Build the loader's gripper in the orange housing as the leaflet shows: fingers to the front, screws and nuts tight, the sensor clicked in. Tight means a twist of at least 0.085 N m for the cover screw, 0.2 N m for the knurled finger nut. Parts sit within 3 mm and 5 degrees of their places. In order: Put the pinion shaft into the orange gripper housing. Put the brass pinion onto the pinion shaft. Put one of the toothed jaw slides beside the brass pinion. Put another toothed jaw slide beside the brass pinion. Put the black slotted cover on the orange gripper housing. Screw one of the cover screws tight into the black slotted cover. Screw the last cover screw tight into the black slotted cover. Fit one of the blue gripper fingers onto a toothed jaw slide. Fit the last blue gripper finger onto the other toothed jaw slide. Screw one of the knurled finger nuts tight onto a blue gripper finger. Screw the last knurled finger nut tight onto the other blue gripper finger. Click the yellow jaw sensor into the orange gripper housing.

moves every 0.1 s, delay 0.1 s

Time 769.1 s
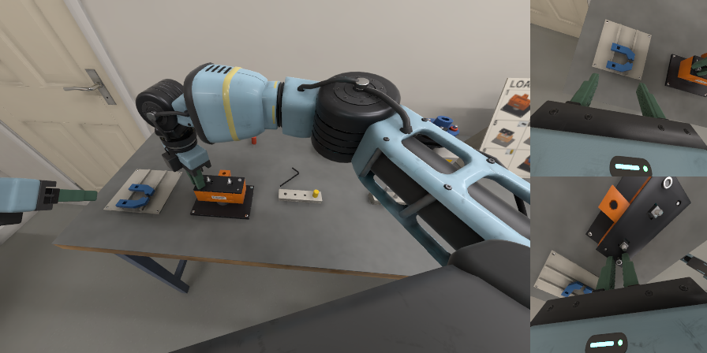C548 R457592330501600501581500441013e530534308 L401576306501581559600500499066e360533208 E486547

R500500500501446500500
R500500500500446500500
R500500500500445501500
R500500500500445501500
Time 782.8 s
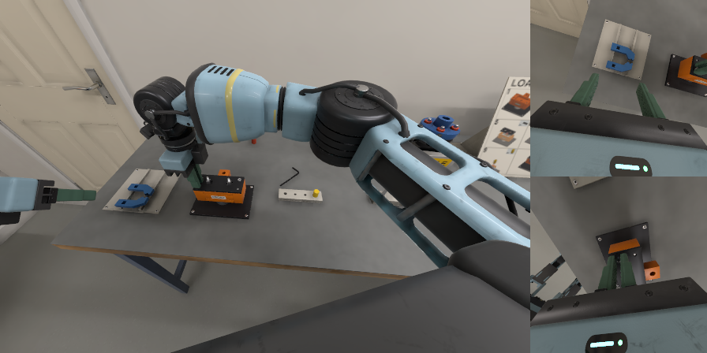C548 R457591329501600501525499597009e531536308 L401575305501581559600500499066e360533208 E486547

R499500500500552500500
R499500500500553500500
R499500500500554499500
R499500500499554499500
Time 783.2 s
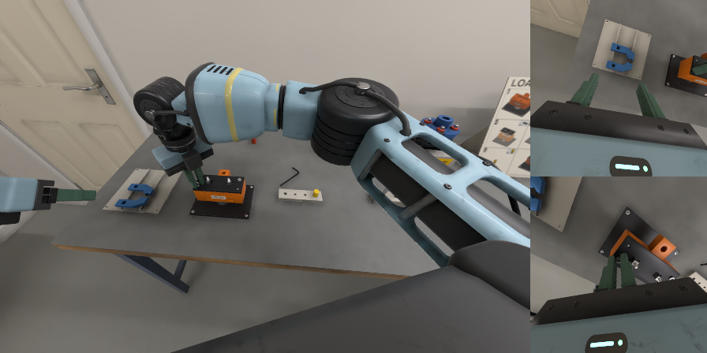C548 R457591329501600501586499551009e530535308 L401575305501581559600500499066e360533208 E486547

R500500501500553500500
R500500501500553500500
R500500501500554500500
R500500500500554499500e499493498
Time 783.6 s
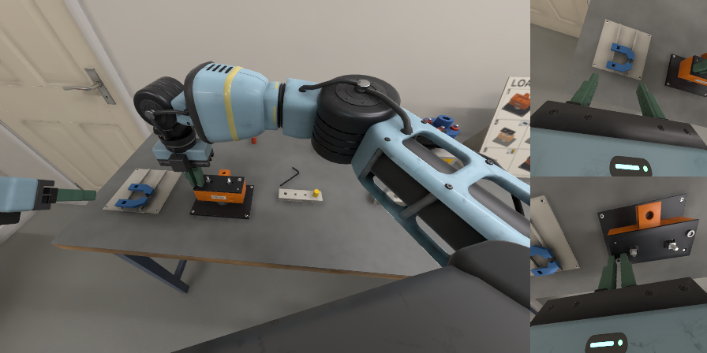C548 R457591329501600501597500475009e531534308 L401575305501581559600500499066e360533208 E486547

R500500500500553499500
R500501500500553499500
R500501500500554500500
R500501500499550500500
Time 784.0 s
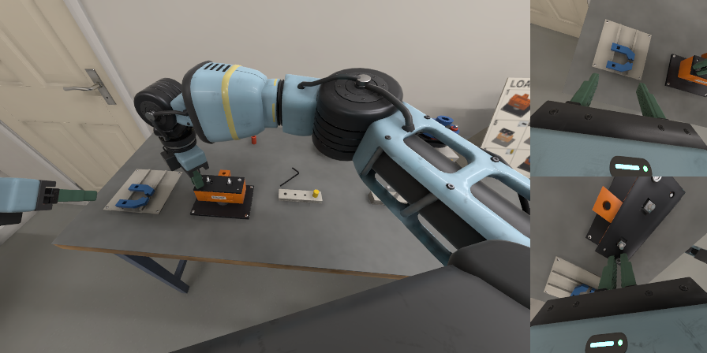C548 R457591330501600501559501419009e530533308 L401576306501581559600500499066e360533208 E486547

R500501500499531499500
R500500500500512499500
R500500500500502500500
hold
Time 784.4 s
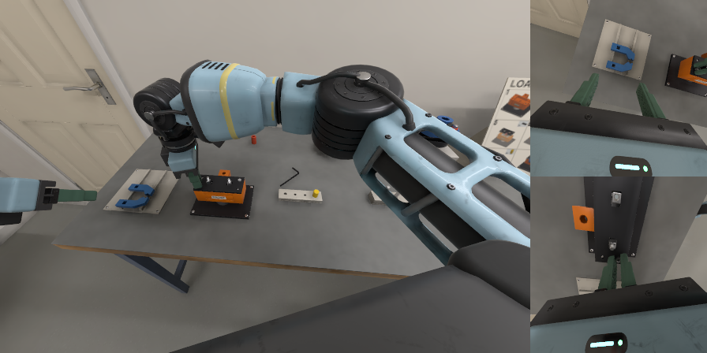C548 R457591330501600501524501403009e530532307 L401576305501581559600500499066e360533208 E486547

R500500500500500500510
R500500500500500500505
hold
hold
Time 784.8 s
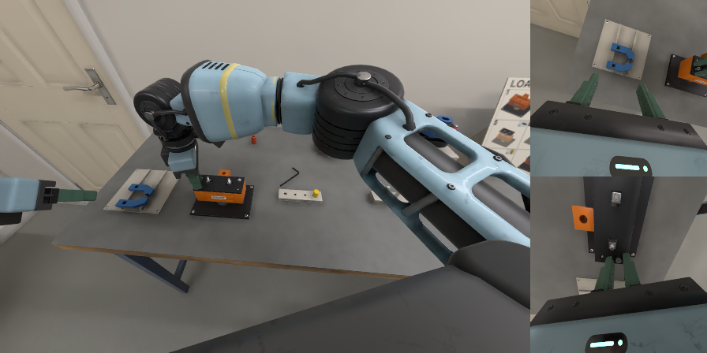C548 R457591330501600501524501403014e530532307 L401576305501581559600500499066e360533208 E486547

R500500500500496500500
R500500500500478500500
R500500500500458500500
R500500500500448501500
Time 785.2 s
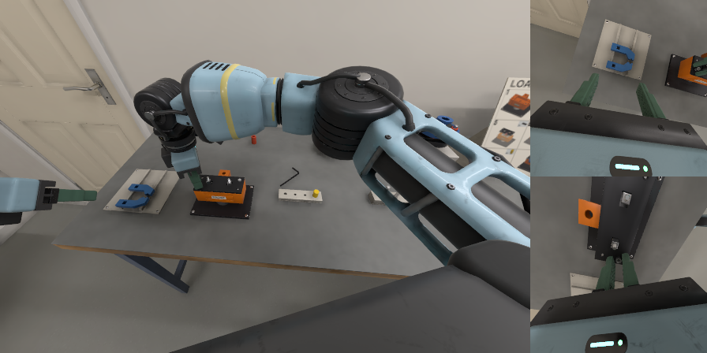C548 R457591330501600501544500410014e530532307 L401576305501581559600500499066e360533208 E486547

R500501501500447501500
R500501500500447500500
R500500500501447500500
R500500500501446501500
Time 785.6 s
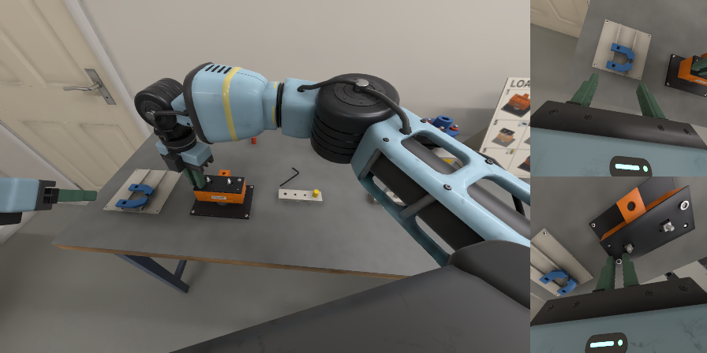C548 R457592330501600501597499477014e530534308 L401576305501581559600500499066e360533208 E486547

R500500500500446501500
R500500500500447500500
R500500500501447500500
R500500500500446501500
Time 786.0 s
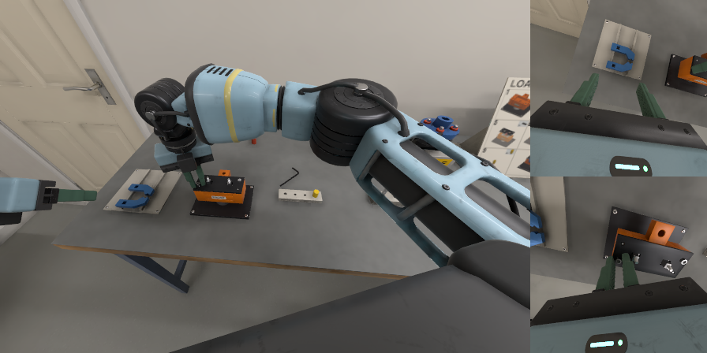C548 R457592330501600501585498553014e530536308 L401576305501581559600500499066e360533208 E486547

R500500500500446501500
R500500500500447500500
R500500500501451500500
R499500500500468500500
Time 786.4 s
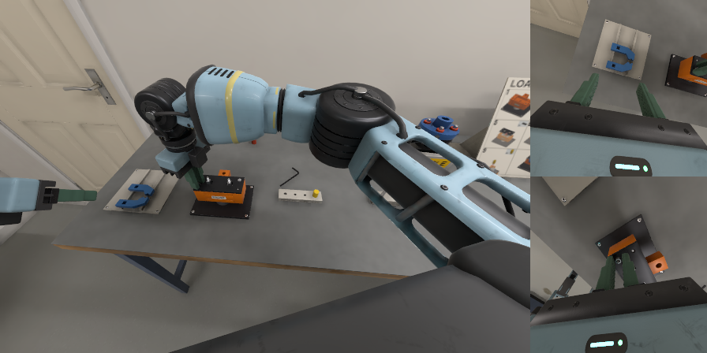C548 R457592330501600501531499595014e530537308 L401576305501581559600500499066e360533208 E486547

hold
hold
hold
R500500500500478501500
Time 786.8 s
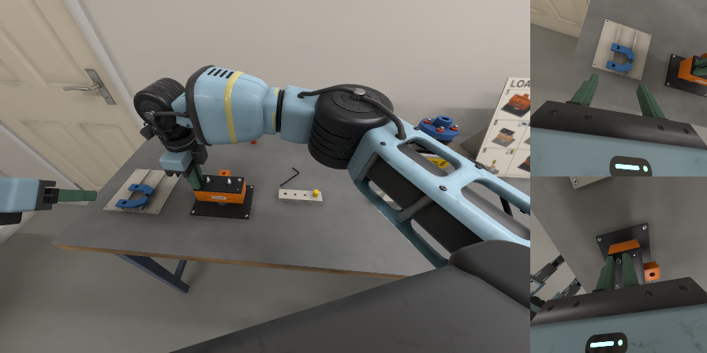C548 R457592330501600501513499599014e530537308 L401576305501581559600500499066e360533208 E486547

R500500500500456501500
R501500500501448500500
R500500500501447500500
R500500500500446500500
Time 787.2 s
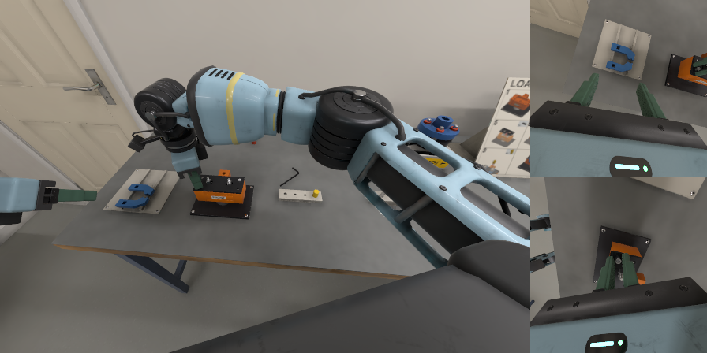C548 R457592329501600501454499589014e531538308 L401576305501581559600500499066e360533208 E486547

R500500500500446500500
R500500500500447501500
R500500500500447501500e501499501
R500500500500447500500
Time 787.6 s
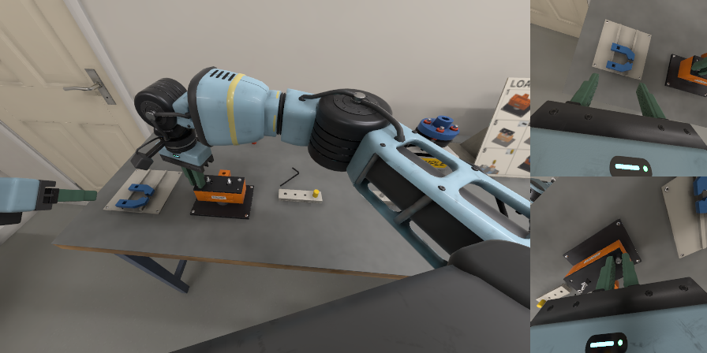C548 R457592329501600501405500530014e531539308 L401576305501581559600500499066e360533208 E486547

R500500500501446500500
R500499500500446501500
R500501500500447500500
R500500500501447500500
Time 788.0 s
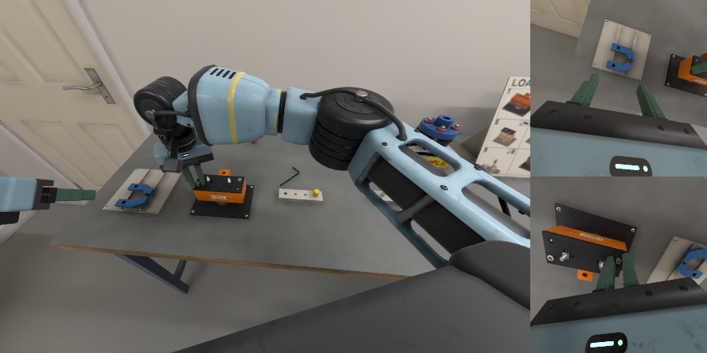C548 R457591329501600501412501453014e531538308 L401575305501581559600500499066e360533208 E486547

R500500500501450500500
R500500500500468500500
hold
hold
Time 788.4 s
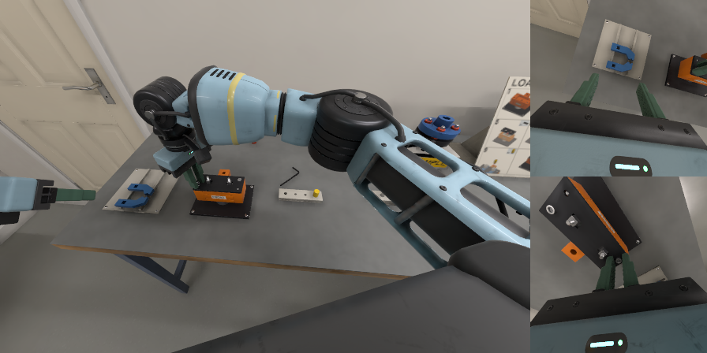C548 R457591329501600501452501412014e531539308 L401575305501581559600500499066e360533208 E486547

hold
R500500500500500500486
hold
hold
R500500500
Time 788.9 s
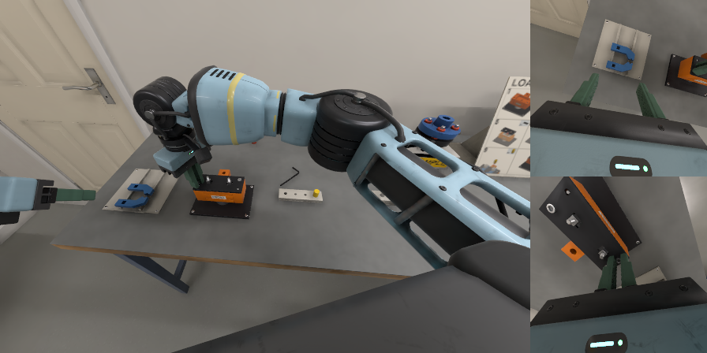C548 R457591329501600501452501412009e531539308 L401575305501581559600500499066e360533208 E486547

R500500500500512500500
R500500500500533500500
R500500500500548500500
R500500500499553500500
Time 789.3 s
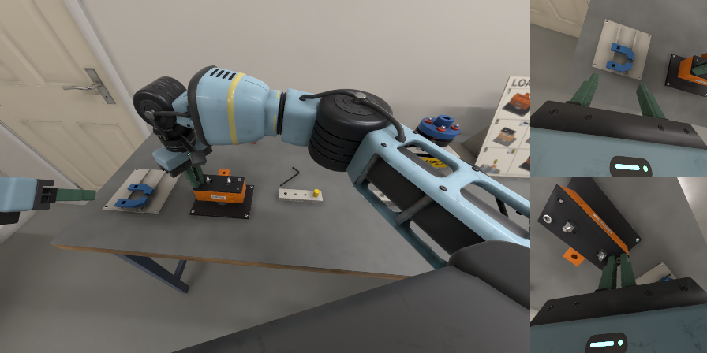C548 R457591329501600501434501425009e531539308 L401575305501581559600500499066e360533208 E486547

R500500500499553500500
R501500501500553500500
R500500501500553499500e500494498
R500500500499554499500
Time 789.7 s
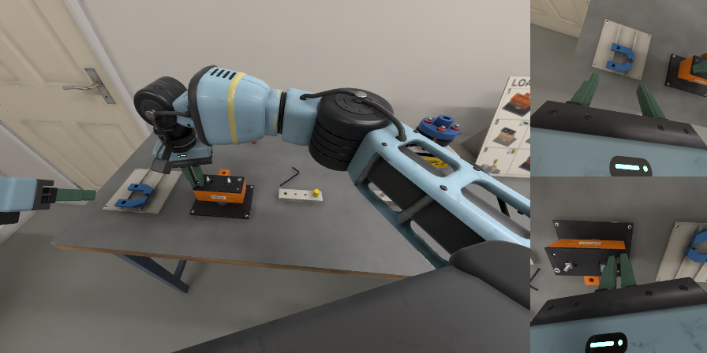C548 R457591329500600501400501493009e531538309 L401575305501581559600500499066e360533208 E486547

R500500500500554500500
R500500500500553500500
R500500500500553500500
R500500501500554500500
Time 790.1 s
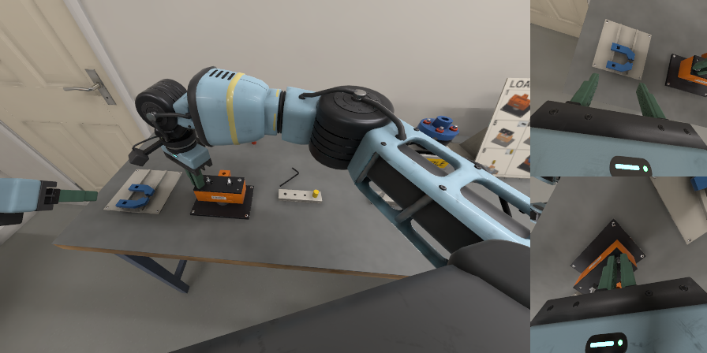C548 R457592330501600501425500566009e531538308 L401576306501581559600500499066e360533208 E486547

R500500501499554500500
R500500501499554500500
R500500501500542499500
R500500501500520499500
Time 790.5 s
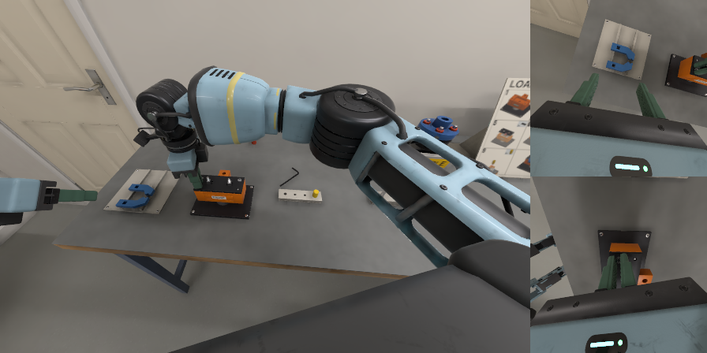C548 R457592330500600501503499600009e531537309 L401576306501581559600500499066e360533208 E486547

R500500501500505500500
hold
hold
R500500501500522500500
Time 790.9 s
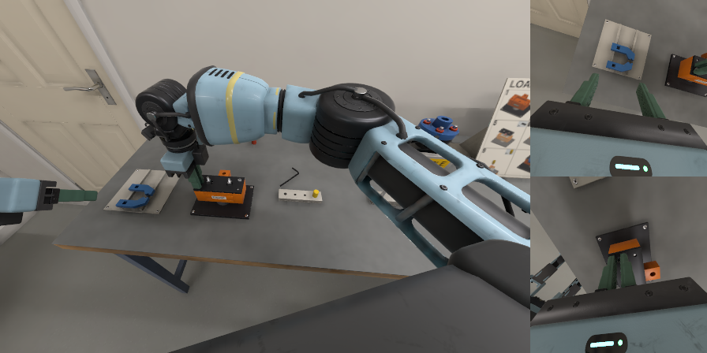C548 R457592330501600501513499599008e531537308 L401576306501581559600500499066e360533208 E486547

R500500501500544500500
R500500501500552500500
R500500501500553499500
R500500501500554499500
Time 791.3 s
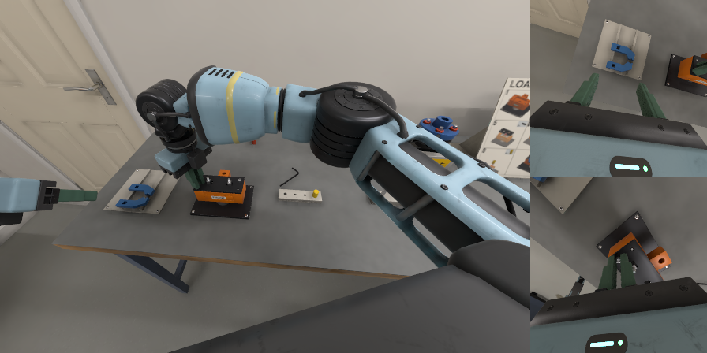C548 R457592330500600501560499580008e531537309 L401576306501581559600500499066e360533208 E486547

R500500501500554499500
R500500501500553500500
R500500501500553500500
R500500501500554499500
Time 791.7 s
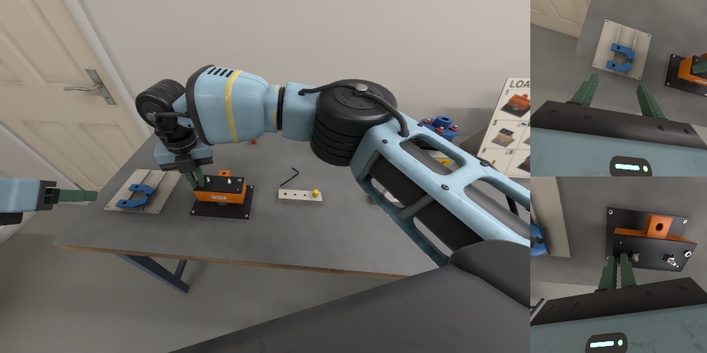C548 R457592330500600501600500504008e531535308 L401576306501581559600500499066e360533208 E486547

R500500501500554499500e498492498
R500500501500553499500
R500500501500553499500
R500500501500554499500
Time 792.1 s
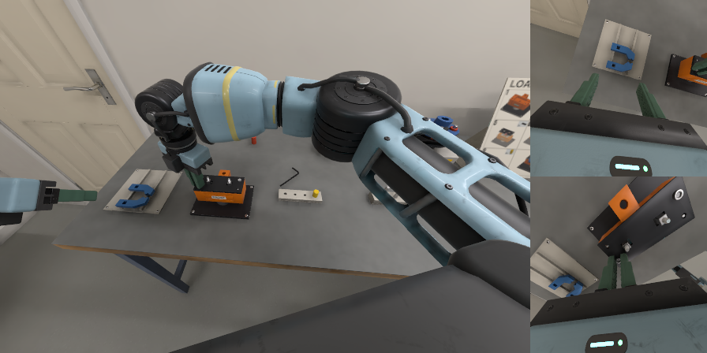C548 R457592330501600501580500439008e530533308 L401576306501581559600500499066e360533208 E486547

R500500501500550500500
R500500501500531500500
R500500501500512500500
hold
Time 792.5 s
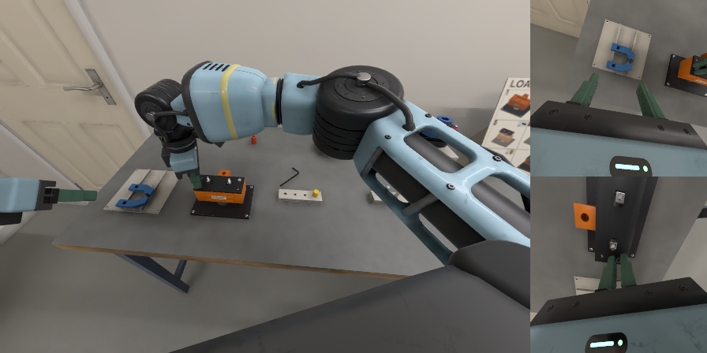C548 R457592330501600501526501403008e530532307 L401576306501581559600500499066e360533208 E486547

hold
R500500501500499500510
R500500501500499500505
hold
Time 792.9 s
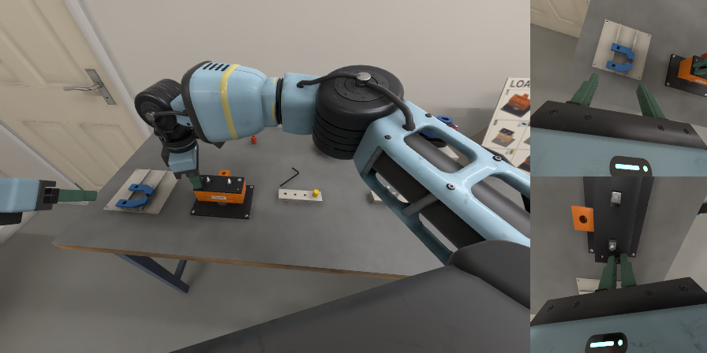C548 R457592330501600501524501403011e530532307 L401576306501581559600500499066e360533208 E486547

hold
R500500499500496500500
R500500499500478500500
R501500500500458500500
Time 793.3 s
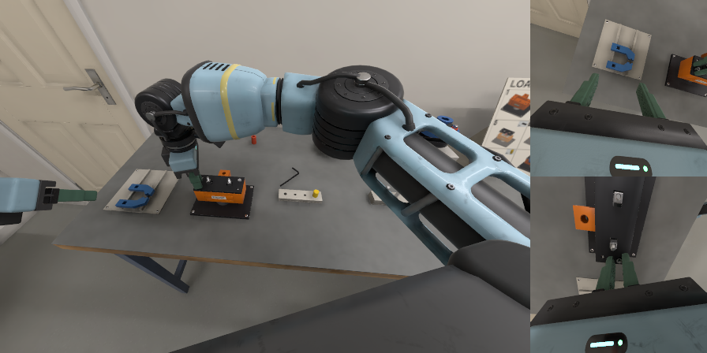C548 R457592330501600501530501404013e530532307 L401576306501581559600500499066e360533208 E486547

R500500500500449500500
R500501500500447501500
R500501500500446501500
R500500500501446500500
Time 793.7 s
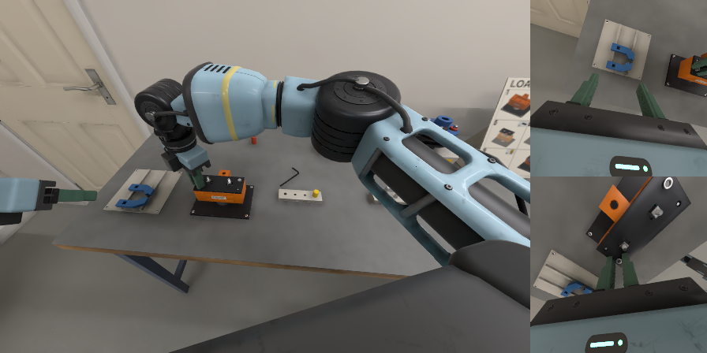C548 R457592330501600501581500442013e530534308 L401576305501581559600500499066e360533208 E486547

R500499500501447500500
R500500500500447500500
R500500500500447501500
R500500500500446501500
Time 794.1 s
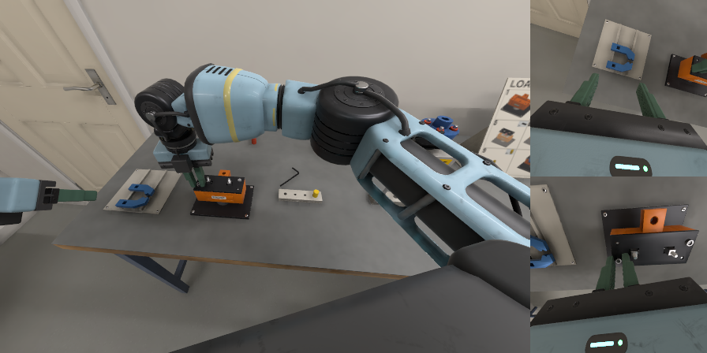C548 R457592330501600501597499526013e531536308 L401576306501581559600500499066e360533208 E486547

R500500500500446500500
R500500500500447500500
R500500500501447501500
R500500500501450501500
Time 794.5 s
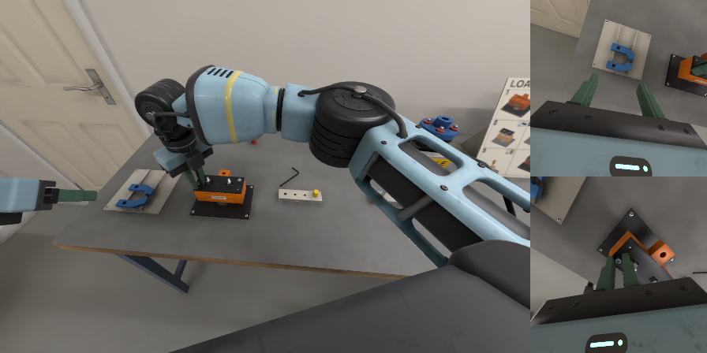C548 R457592330501600501557499582013e530537308 L401576305501581559600500499066e360533208 E486547

R500500500500468500500
hold
hold
R500500500500500500500
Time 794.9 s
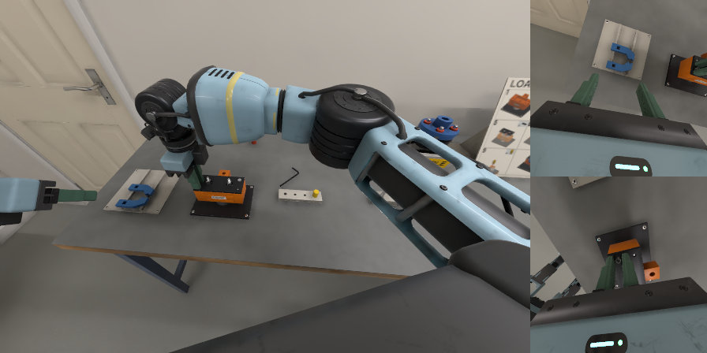C548 R457592330501600501513499599013e531537308 L401576306501581559600500499066e360533208 E486547

hold
hold
R500500500500478500500
R500500500500456501500
R500500500500448501500
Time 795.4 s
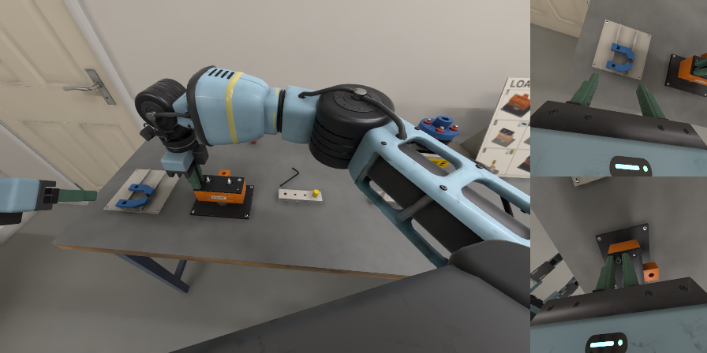C548 R457592330501600501501499600013e531537308 L401576306501581559600500499066e360533208 E486547

R500500500501447500500
R500500500501446500500
R500500500500446500500
R500500500500447500500
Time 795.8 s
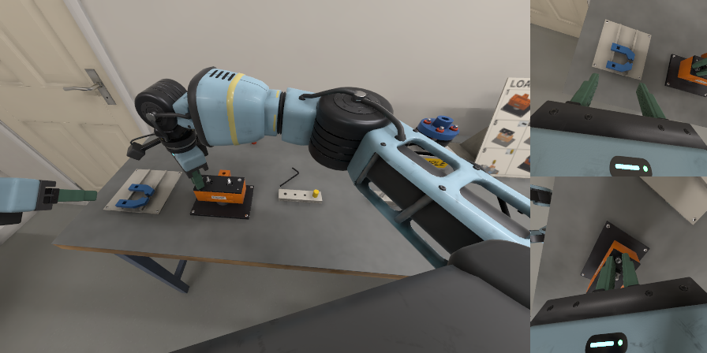C548 R457592330501600501423500564013e531539309 L401576306501581559600500499066e360533208 E486547

R500500500500447500500
R500501500500446501500
R500501500500446501500
R500500500500447500500
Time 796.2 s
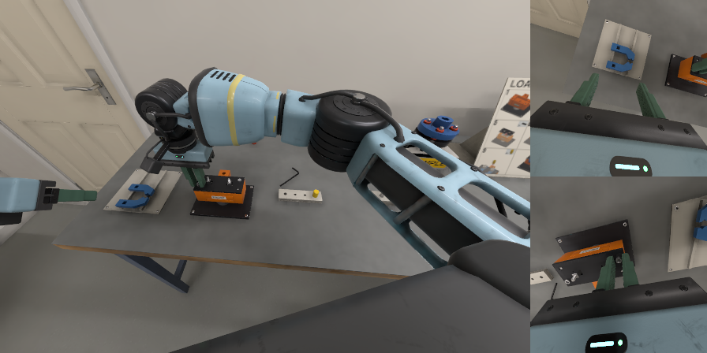C548 R457592330501600501400501500013e531539309 L401576306501581559600500499066e360533208 E486547

R500500500501447500500
R500500500501447500500
R500500500500450500500
R500500500500468500500
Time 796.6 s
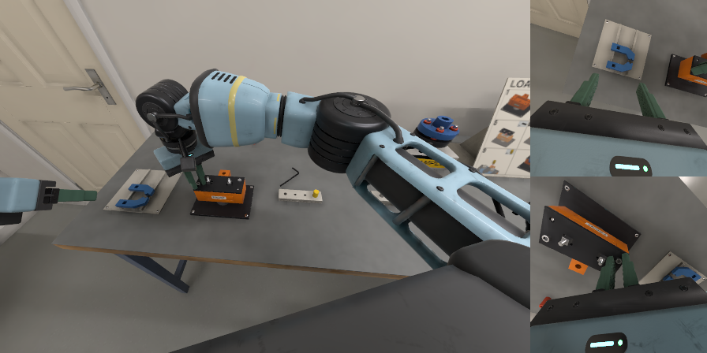C548 R457592330501600501429501430013e531540309 L401576306501581559600500499066e360533208 E486547

R500500500
hold
R500499500500500500500
R500500500
hold
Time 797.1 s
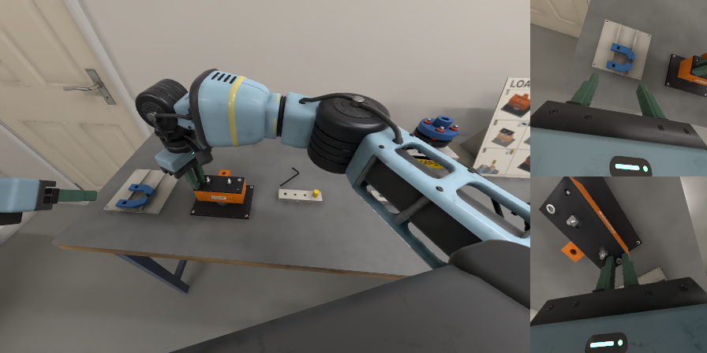C548 R457592330501600501452501412013e531540309 L401576306501581559600500499066e360533208 E486547

R500500500500500500486
hold
hold
hold
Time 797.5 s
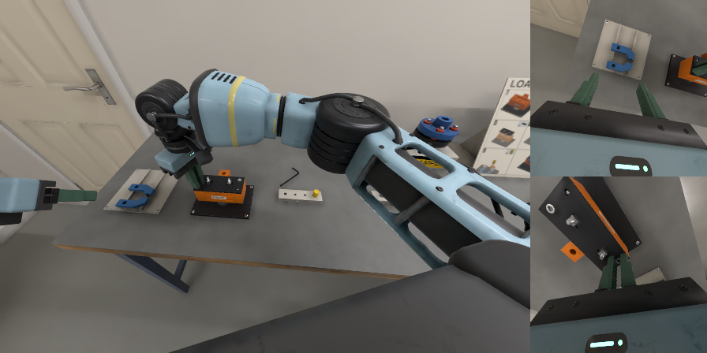C548 R457592329501600501452501412008e531540309 L401576306501581559600500499066e360533208 E486547

R500500501500504500500
R500500501500522500500
R500500501500542500500e500495500
R500500501500552500500
R500500501500553500500
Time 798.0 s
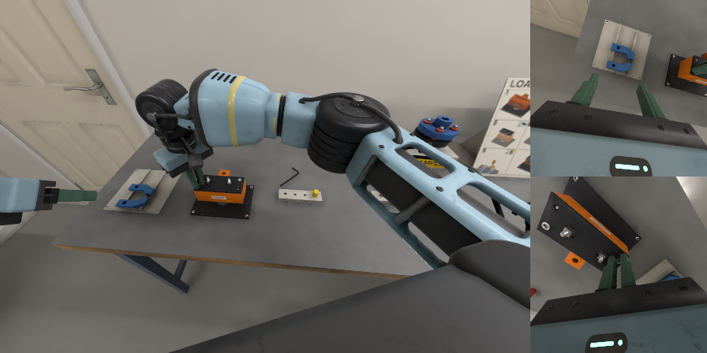C548 R457592330501600501421501439008e531539309 L401576305501581559600500499066e360533208 E486547

R500500501500554500500
R500500501499554500500
R500500501499554499500
R500500501500553499500
